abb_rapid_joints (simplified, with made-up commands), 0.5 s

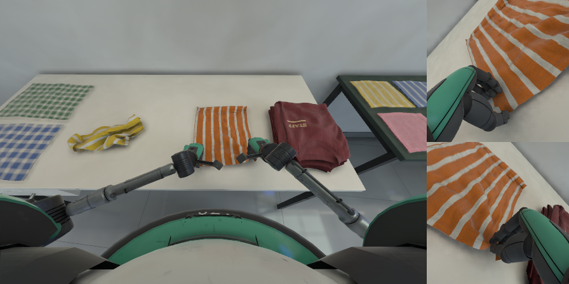R joints -5 39 -28 125 6 -66 40, 375 -160 825, 0 0 -100, 100 10 0, 0, tips 14 39 124, 21 50 126, 2 48 125, -13 47 122, -27 49 109. L joints 20 38 -64 116 -2 -71 65, 368 62 795, 1 0 -100, -99 10 -1, 34, tips 15 -22 124, 21 -71 125, 4 -71 125, -13 -71 122, -27 -74 109. Torso joints 327. Base. Head 0 54. Camera 93 0 1370, 54 0 -84, 0 -100 0
T_ROB_R: MoveAbsJ [-5.1,38.9,-28.4,125.1,5.8,-66.1,39.9], v10, fine, tool0;
T_ROB_R: g_MoveTo 0.0;
T_ROB_R: Set_thumb [14.1,39.4,124.4];
T_ROB_R: Set_index [20.9,50.0,125.5];
T_ROB_R: Set_middle [2.4,48.0,125.0];
T_ROB_R: Set_ring [-12.8,46.9,121.6];
T_ROB_R: Set_little [-27.3,48.7,109.4];
T_ROB_L: MoveAbsJ [20.3,37.6,-63.5,116.3,-1.7,-71.1,64.9], v10, fine, tool0;
T_ROB_L: g_MoveTo 34.0;
T_ROB_L: Set_thumb [14.6,-21.9,124.0];
T_ROB_L: Set_index [20.5,-71.0,125.1];
T_ROB_L: Set_middle [4.1,-70.8,124.8];
T_ROB_L: Set_ring [-12.6,-71.4,121.5];
T_ROB_L: Set_little [-27.3,-73.7,108.9];
Set_torso [327.3];
Set_base [0.0,0.0,0.0];
Set_head [0.0,54.4];

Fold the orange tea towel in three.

T_ROB_R: Set_thumb [19.4,74.6,105.3];
T_ROB_R: Set_index [18.8,27.9,114.9];
T_ROB_R: Set_middle [4.8,39.0,120.0];
T_ROB_R: Set_ring [-12.7,47.4,121.6];
T_ROB_R: Set_little [-27.1,49.4,109.3];
T_ROB_L: MoveAbsJ [20.2,37.5,-63.6,116.1,-1.8,-71.0,64.9], v10, fine, tool0;
T_ROB_L: g_MoveTo 21.4;
T_ROB_L: Set_thumb [15.5,-28.0,124.2];
T_ROB_L: Set_index [20.5,-64.1,125.2];
T_ROB_L: Set_middle [4.1,-63.5,124.8];
T_ROB_L: Set_ring [-12.6,-62.2,121.5];
T_ROB_L: Set_little [-27.3,-64.5,109.0];
Set_base [0.1,0.0,0.0];
